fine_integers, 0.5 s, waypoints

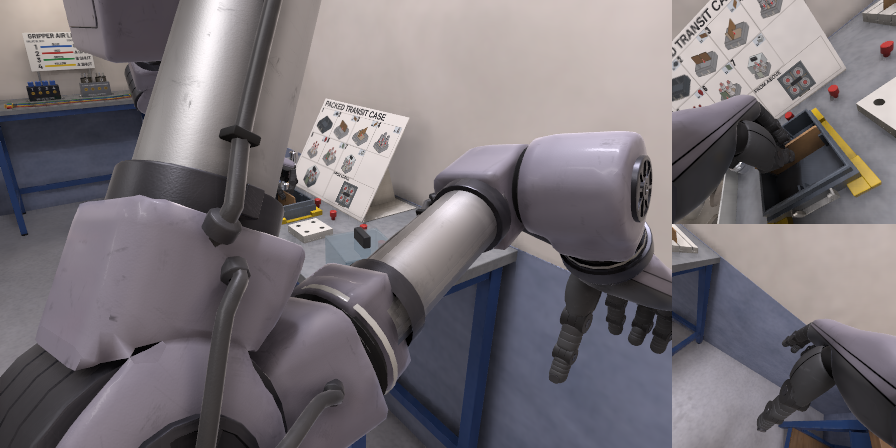R 284 -312 196, 0 0 -100, 100 0 0, 96, tips 15 -12 123, 26 105 124, 5 106 125, -16 106 122, -40 102 103. L 410 637 54, 8 -2 -100, -100 2 -8, 1, tips 15 -38 124, 21 -54 126, 5 -54 125, -12 -43 56, -28 -41 50. Base. Camera -138 -500 501, 49 78 -40, 84 -54 -1
28368,-31187,19602,-22211,-22218,4,9600,1501,-1204,12307,2592,10541,12444,500,10632,12533,-1610,10617,12175,-3972,10201,10319,40958,63734,5416,-21742,22102,-1105,57,1509,-3829,12449,2098,-5386,12646,500,-5386,12523,-1176,-4272,5584,-2785,-4063,5042,0,0,0

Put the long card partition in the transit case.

28355,-31187,19600,-22211,-22212,9,9600,1499,-1201,12307,2591,10539,12445,500,10631,12533,-1610,10615,12175,-3972,10200,10320,40926,63739,5407,-21744,22105,-1101,1655,1508,-3204,12412,2208,-6289,12639,500,-6090,12513,-1176,-4122,6084,-2735,-3863,5492,6,10,0
